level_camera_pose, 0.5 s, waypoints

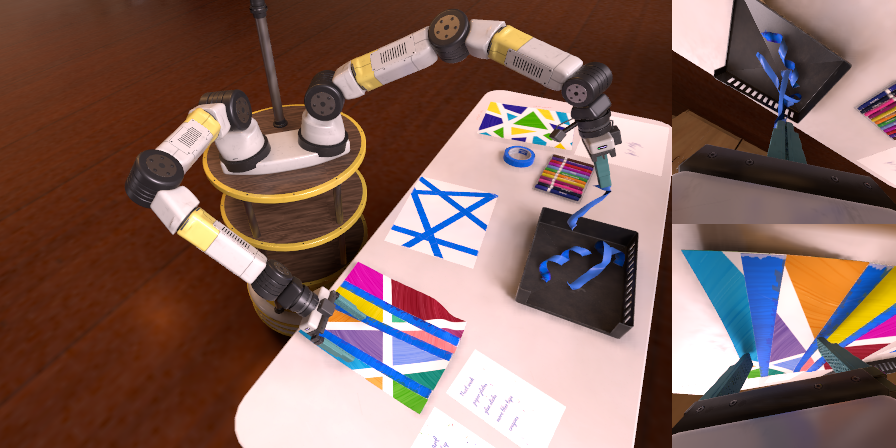R -18 911 511, 71 67 -21, 29 0 96, 110. L 625 664 773, 40 89 -21, 24 12 96, 1. Camera 929, -5 70 71, 100 7 0
R495728378571567479529500596110 L656666443540589479524512596001

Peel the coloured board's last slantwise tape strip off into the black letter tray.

R495731378570568479529500596110 L657690436533592481526510596000
